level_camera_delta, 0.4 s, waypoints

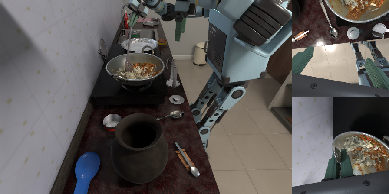R -88 249 991, -44 80 -41, 76 58 30, 5. L 143 211 693, 0 100 -1, 33 1 94, 108. Base. Camera 1453, -1 62 78, 100 1 0

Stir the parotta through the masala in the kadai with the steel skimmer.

R497450419523488521495 L500500500 B500500500
